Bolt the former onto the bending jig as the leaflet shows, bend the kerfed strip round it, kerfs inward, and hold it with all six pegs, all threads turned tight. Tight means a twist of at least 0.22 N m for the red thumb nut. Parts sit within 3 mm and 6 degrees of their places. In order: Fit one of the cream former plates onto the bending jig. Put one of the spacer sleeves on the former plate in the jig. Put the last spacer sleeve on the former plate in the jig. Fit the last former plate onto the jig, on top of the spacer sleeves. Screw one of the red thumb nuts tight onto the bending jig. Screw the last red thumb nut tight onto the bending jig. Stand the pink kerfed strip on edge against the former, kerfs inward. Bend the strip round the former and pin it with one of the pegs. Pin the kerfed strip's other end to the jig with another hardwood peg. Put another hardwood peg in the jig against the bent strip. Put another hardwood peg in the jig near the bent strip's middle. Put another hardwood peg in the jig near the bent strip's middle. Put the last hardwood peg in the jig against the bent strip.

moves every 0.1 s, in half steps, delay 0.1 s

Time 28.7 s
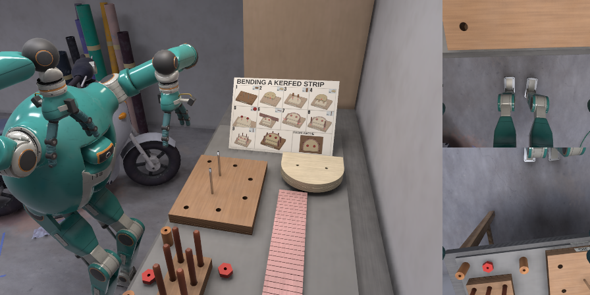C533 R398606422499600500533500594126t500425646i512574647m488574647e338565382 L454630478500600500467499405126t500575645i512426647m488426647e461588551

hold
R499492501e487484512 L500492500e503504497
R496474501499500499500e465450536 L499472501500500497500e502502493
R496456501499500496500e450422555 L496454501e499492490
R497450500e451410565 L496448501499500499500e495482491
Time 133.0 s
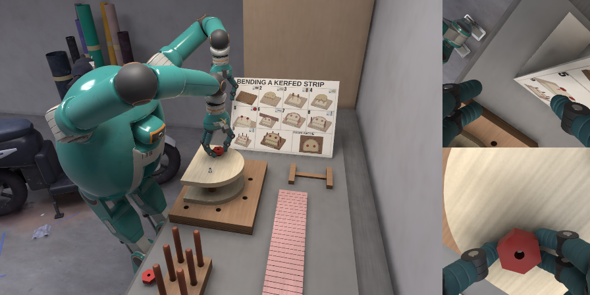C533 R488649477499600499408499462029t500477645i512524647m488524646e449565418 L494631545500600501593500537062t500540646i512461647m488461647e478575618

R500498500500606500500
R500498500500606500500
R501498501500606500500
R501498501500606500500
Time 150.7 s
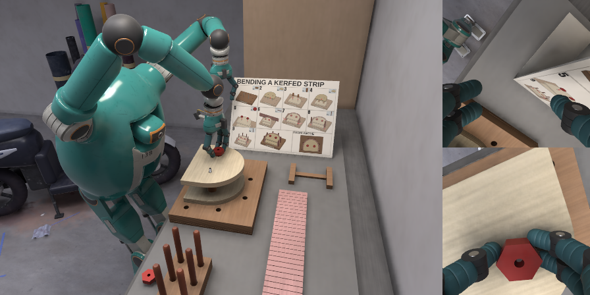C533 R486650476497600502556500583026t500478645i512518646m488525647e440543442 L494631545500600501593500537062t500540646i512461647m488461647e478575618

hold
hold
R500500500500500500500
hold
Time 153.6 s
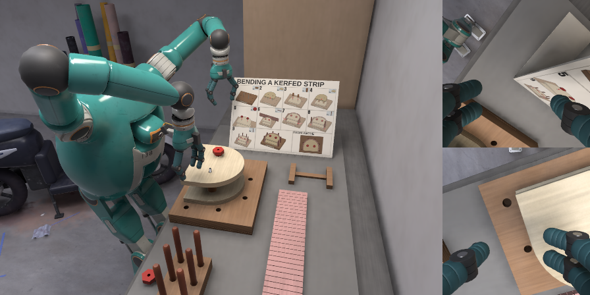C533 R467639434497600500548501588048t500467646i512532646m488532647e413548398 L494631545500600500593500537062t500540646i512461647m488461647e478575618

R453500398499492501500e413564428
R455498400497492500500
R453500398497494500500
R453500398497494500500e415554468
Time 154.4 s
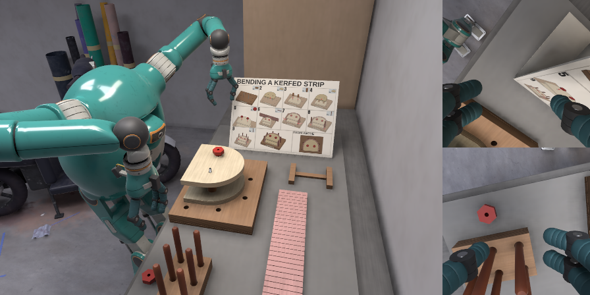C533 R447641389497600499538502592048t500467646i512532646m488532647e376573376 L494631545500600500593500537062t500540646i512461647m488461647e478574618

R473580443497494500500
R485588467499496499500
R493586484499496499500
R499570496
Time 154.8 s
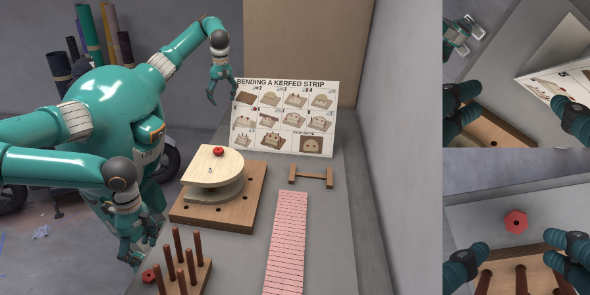C533 R442659378497600499534502594048t500467646i512532646m488532647e370579375 L494631545500600501593500537062t500540646i512461647m488461647e478574618

R499548501
R499524501
R500506500500500500500
hold
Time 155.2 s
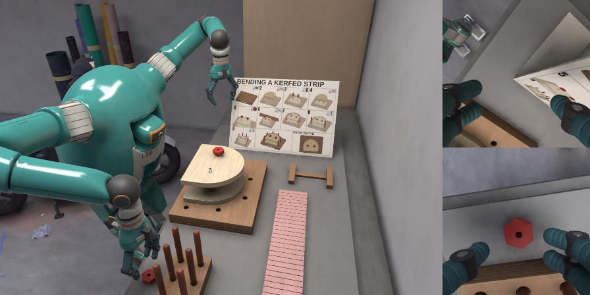C533 R442668378498600499533502594048t500467646i512532646m488532647e373580374 L494631545500600501593500537062t500540646i512461647m488461647e478574618

hold
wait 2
R503516500500492500500
R506532500501486499500
R503544500501486499500
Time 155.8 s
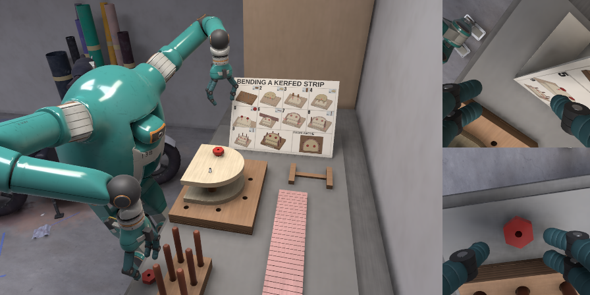C533 R442669378498600499530502595048t500467646i512532646m488532647e374580374 L494631545500600501593500537062t500540646i512461647m488461647e478574618

R501546499500490500500
R500538500e514512495
R500526500e506516495
R500514500e500508497
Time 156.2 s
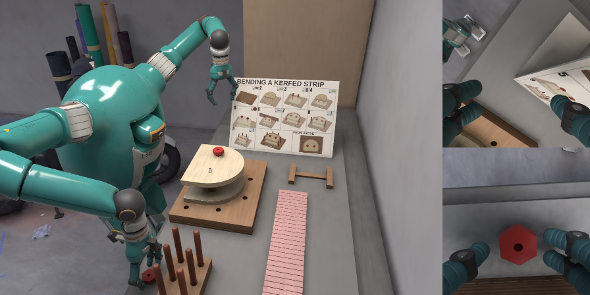C533 R443678378498600500523501597048t500467646i512532646m488532647e378582373 L494631545500600501593500537062t500540646i512461647m488461647e478574618

hold
hold
hold
Rt500504500i500497501m500495500
Rt500512500i500489501m500487500
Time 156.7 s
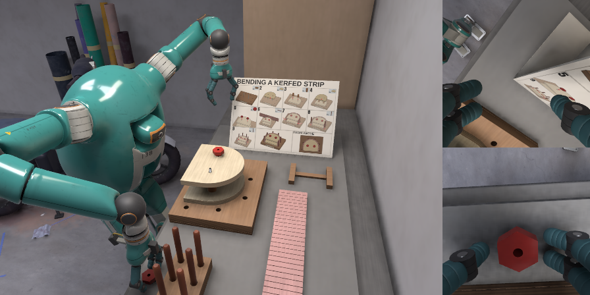C533 R443680378498600499523501597048t500467646i512532646m488532647e379583372 L494631545500600501593500537062t500540646i512461647m488461647e478574618

Rt500512500i500488501
Rt500503499i500498499m500497499
Rt500508497i500495498m500493497
Rt500516494i500489496m500487496
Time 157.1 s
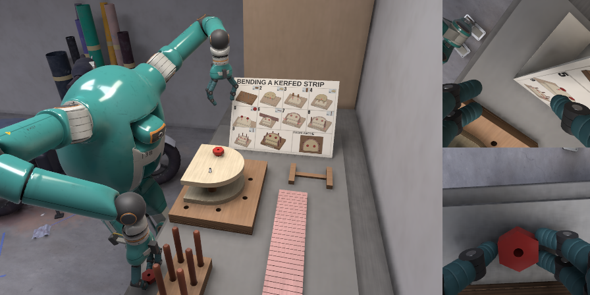C533 R443680378498600500523501597033t500474646i512525647m488524647e379583372 L494631545500600501593500537062t500540646i512461647m488461647e478574618

Rt500521492i500485495m500484495
Rt500521492i500485495m500483494
Rt500522492i500483495m500482494
Rt500521492
hold
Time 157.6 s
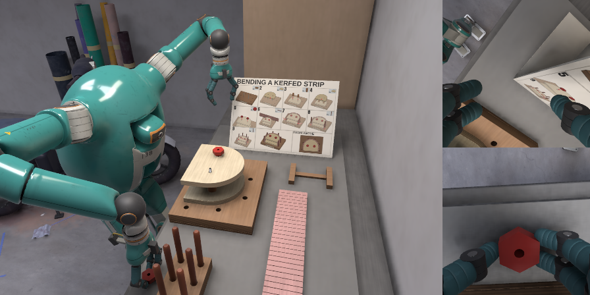C533 R443680378498600500523501597029t500477645i512524646m488523646e379583372 L494631545500600501593500537062t500540646i512461647m488461647e478574618

hold
R500480500500498500500
R500456500500494500500
R501432501500478500500
R500414500500460500500
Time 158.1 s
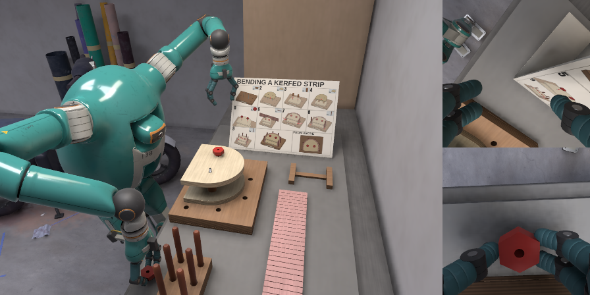C533 R443675378498600499521501598029t500477645i512524646m488523646e376583373 L494631545500600501593500537062t500540646i512461647m488461647e478574618

R500398500500448500500
R501392501500442500500
R504402507500440500500
R507420513500440500500
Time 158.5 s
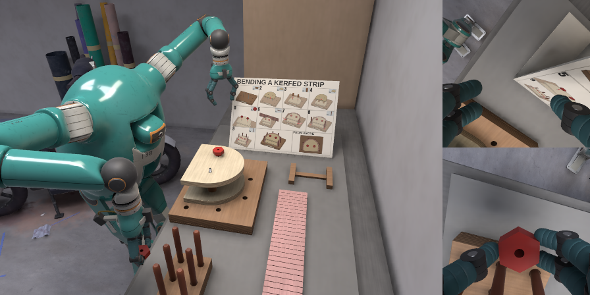C533 R443654378499600499485501599029t500477645i512524646m488523646e369580374 L494631545500600501593500537062t500540646i512461647m488461647e478574618

R512444522499444501500
R518466530500448503500
R523482542501442501500
R528492550500436500500e534480501
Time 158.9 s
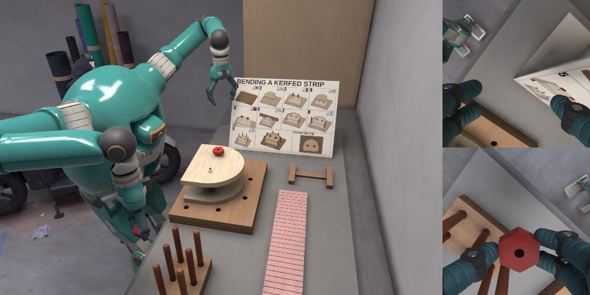C533 R445640383498600499445500584029t500477645i512524646m488523646e371578375 L494631545500600501593500537062t500540646i512461647m488461647e478574618

R527498552500434500500
R525498550500434500500
R524502546500432500500
R523500542501432499500
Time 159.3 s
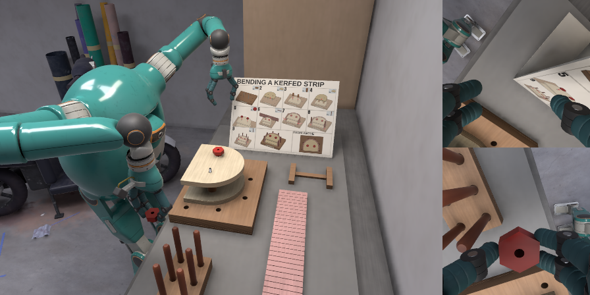C533 R451639394498600498412499547029t500477645i512524646m488523646e379575375 L494631545500600501593500537062t500540646i512461647m488461647e478574618

R520500539501432499500
R520500536500432500500e532486505
R519500534500434500500
R517498533500434500500
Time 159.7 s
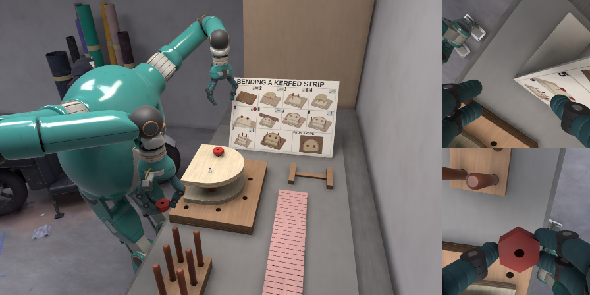C533 R456639402498600498400498496029t500477645i512524646m488523646e387573375 L494631545500600501593500537062t500540646i512461647m488461647e478574618

R516500532500432500500
R518500530500432500500
R518500530501432499500e528494506
R516500532501432499500e527492508
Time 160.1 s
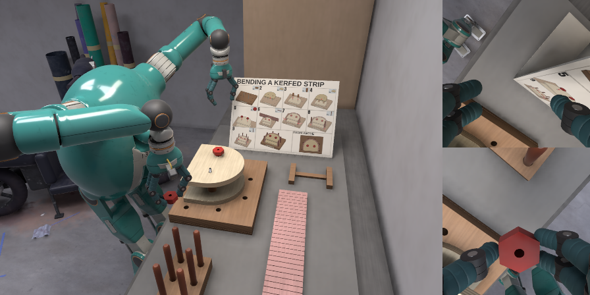C533 R459639410498600498415498448029t500477645i512524646m488523646e393572376 L494631545500600501593500537062t500540646i512461647m488461647e478574618

R516500532500432500500e529492508
R516500532500432500500
R518500530500432500500
R518500530500432500500
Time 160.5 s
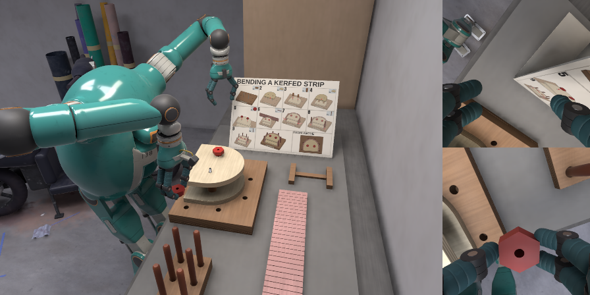C533 R463639417499600498453498412029t500477645i512524646m488523646e400570378 L494631545500600500593500537062t500540646i512461647m488461647e478574618

R516500532501434499500
R516500532501434499500
R516500532500432500500e532498511
R518500530500432500500e532494514
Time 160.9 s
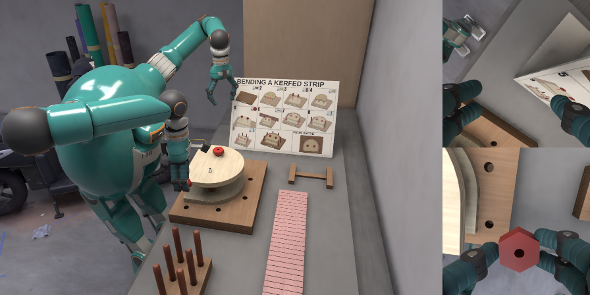C533 R467640424499600499502499400029t500477645i512524646m488523646e407571379 L494631545500600501593500537062t500540646i512461647m488461647e478574618

R516500532500432500500
R516500532500432500500
R518500530499432499500
R518500530500432500500
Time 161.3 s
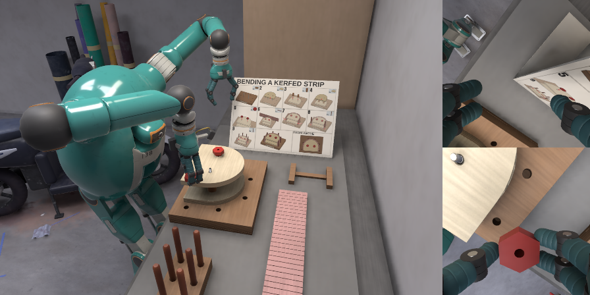C533 R470640431499600499552499414029t500477645i512524646m488523646e414571382 L494631545500600501593500537062t500540646i512461647m488461647e478574618

R516500532500432500500e532500516
R516500532501432499500
R516498532501432499500
R516500532500434500500
